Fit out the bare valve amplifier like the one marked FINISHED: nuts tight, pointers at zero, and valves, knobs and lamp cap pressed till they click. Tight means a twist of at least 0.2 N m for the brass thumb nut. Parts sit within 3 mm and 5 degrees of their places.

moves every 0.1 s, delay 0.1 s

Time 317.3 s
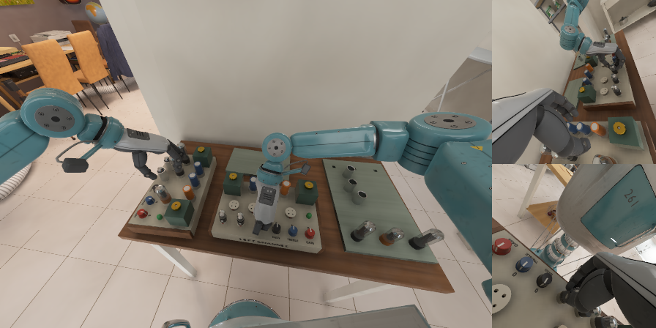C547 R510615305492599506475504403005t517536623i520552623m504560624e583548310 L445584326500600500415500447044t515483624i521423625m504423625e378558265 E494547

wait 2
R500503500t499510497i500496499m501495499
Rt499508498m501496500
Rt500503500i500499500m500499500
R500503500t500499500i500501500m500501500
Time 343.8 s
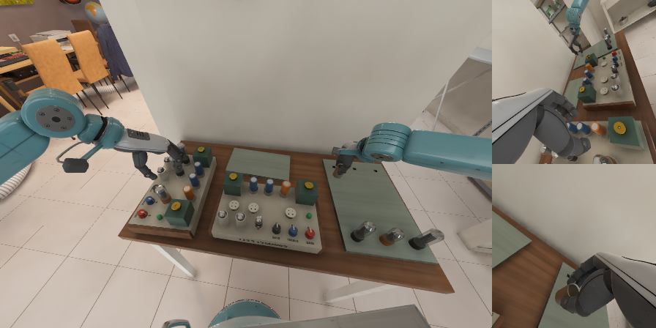C547 R578605348500600501534499594023t515527624i521564625m504566625e625542277 L445585326500600500415500447044t515483624i521423625m504423625e378558265 E494547

R457473474499501500500e487493519
R456475474e484491523
R455480474499501500500e478491528
R454486473e472492532
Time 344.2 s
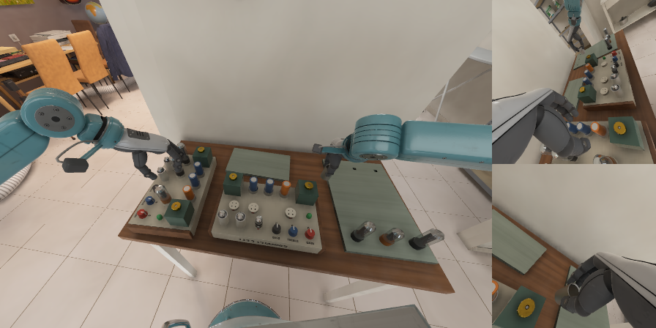C547 R560594337500600501535499594022t515527624i521564625m504566626e620539284 L445584326499600500415500447044t515483624i521423625m504423625e378558265 E494547

R452494471499501500500e464495536
R451499471500502500500e458499538
R451502471e451495537
R451505470499501500500e445485535
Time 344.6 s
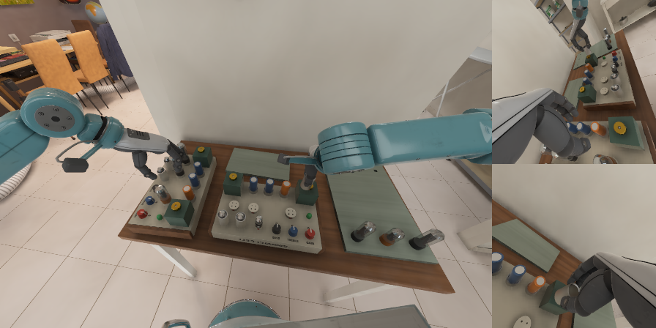C547 R540592325500600501537499593022t515527624i521564625m504566626e606537298 L445584326499600500415500447044t515483624i521423625m504423625e378558265 E494547

R452507471499501500500e437477530
R452507472e431473523
R454508472500501500500e429473515
R459510474e435481508
